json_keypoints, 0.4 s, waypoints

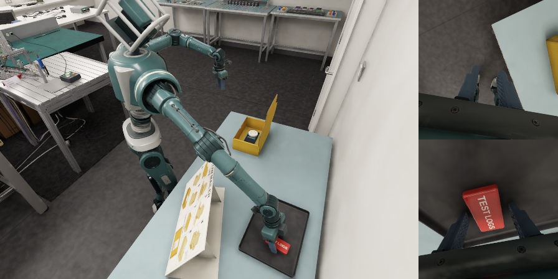R 291 -778 20, 16 -30 -94, 88 47 0, 65. L 532 124 219, 11 0 -99, 1 -100 0, 30. Base. Camera -131 -1030 926, 33 68 -66, 89 -45 -1
{"right": {"points": [272.1, -742.1, 132.8, 253.8, -798.2, 19.9, 329.2, -758.3, 20.1]}, "left": {"points": [519.2, 124.1, 338.2, 532.7, 98.9, 219.0, 532.2, 148.7, 218.8]}, "base": [0.0, 0.0, 0.000]}

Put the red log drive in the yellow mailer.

{"right": {"points": [272.1, -742.3, 132.8, 258.0, -796.0, 20.0, 324.7, -761.1, 20.1]}, "left": {"points": [519.2, 124.0, 338.1, 532.7, 98.8, 218.9, 532.2, 148.6, 218.8]}, "base": [0.1, 0.2, 0.000]}
